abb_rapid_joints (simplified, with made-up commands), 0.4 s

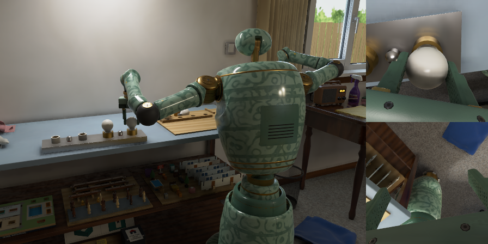R joints 138 72 -105 112 -119 125 16, 459 -369 171, 0 1 -100, -33 -94 -1, 110. L joints -45 60 81 119 143 -145 -138, 273 558 88, 0 0 -100, -26 -97 0, 51. Torso joints 186. Base. Camera -1203 734 522, 92 -27 -28, -28 -96 1
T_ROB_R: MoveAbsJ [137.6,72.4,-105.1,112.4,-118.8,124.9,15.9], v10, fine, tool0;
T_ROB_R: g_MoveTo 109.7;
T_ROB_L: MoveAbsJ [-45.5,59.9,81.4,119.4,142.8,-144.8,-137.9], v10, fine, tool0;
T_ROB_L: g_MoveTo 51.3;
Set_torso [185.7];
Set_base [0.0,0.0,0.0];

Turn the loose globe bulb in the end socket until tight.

T_ROB_R: g_MoveTo 110.0;
T_ROB_L: MoveAbsJ [-50.0,59.8,83.8,119.4,140.5,-139.3,-123.2], v50, fine, tool0;
T_ROB_L: g_MoveTo 67.8;
